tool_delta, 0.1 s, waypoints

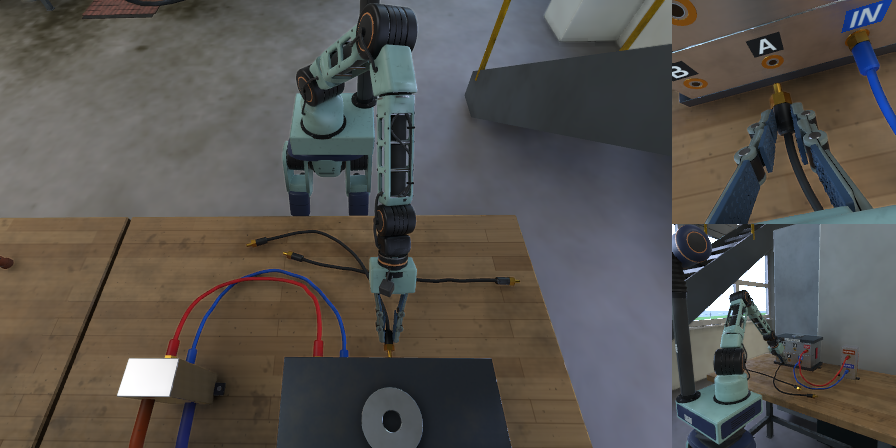R 102 790 191, -1 79 -61, -100 0 1, 19. Base. Camera 865, -2 85 53, 100 3 0

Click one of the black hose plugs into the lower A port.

R504499503500501500481 B500500500
